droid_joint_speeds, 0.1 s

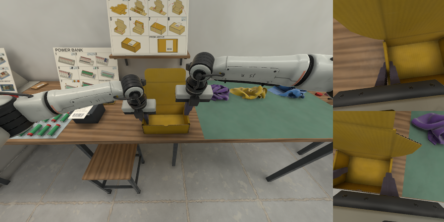R joints 103 27 -101 95 -95 76 69, 541 -97 89, 30 1 -95, 1 -100 -1, 0. L joints 83 30 -87 97 -112 84 69, 537 108 28, 30 1 -95, 2 -100 0, 9. Torso joints 303. Base. Head 0 43. Camera 151 0 458, 73 0 -68, 0 -100 0

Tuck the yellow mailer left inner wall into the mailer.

[0.01, 0.01, 0.00, 0.03, 0.00, 0.01, 0.02, 1.00, 0.00, 0.02, 0.03, 0.00, 0.08, 0.02, -0.04, 0.81, -0.001, 0.000, 0.000, 0.00, 0.00, 0.00]
